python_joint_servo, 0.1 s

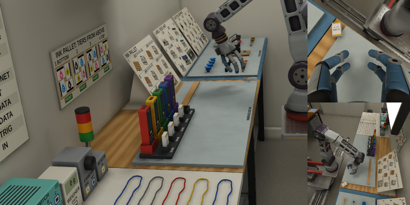R joints 11 5 120 -10 76 -132, 625 -101 911, -38 -11 -92, -55 82 13, 46, tips 18 -31 146, 18 31 146, -18 31 146, -18 -31 147. Torso joints 229. Base. Camera 411 1988 1506, 28 -90 -33, -96 -26 -11
arm.servo_j([0.183, 0.091, 2.102, -0.179, 1.319, -2.296])
arm.gripper.move(0.046)
arm.move_thumb(0.018, -0.031, 0.146)
arm.move_index(0.018, 0.031, 0.146)
arm.move_middle(-0.018, 0.031, 0.146)
arm.move_ring(-0.018, -0.031, 0.147)
torso.move(0.229)
base.move(0.000, 0.000, 0.000)

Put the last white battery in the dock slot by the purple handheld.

arm.servo_j([0.276, 0.152, 2.113, -0.351, 1.334, -2.378])
arm.move_middle(-0.018, 0.031, 0.147)
arm.move_ring(-0.018, -0.031, 0.146)
